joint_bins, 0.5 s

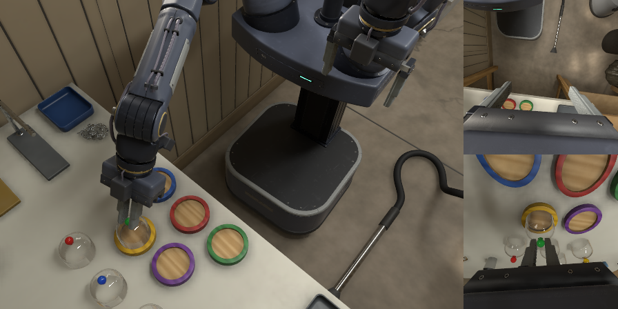R joints -18 79 1 31 -29 51 17, 758 13 882, 45 8 -89, -17 98 0, 15. L joints -8 2 2 101 -20 82 14, 374 243 1098, 0 0 -100, 0 100 0, 110. Torso joints 499. Camera 898 378 1594, -45 -35 -82, -62 78 0

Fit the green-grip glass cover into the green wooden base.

126 124 129 125 129 136 126 21 128 128 128 128 128 128 128 255 128
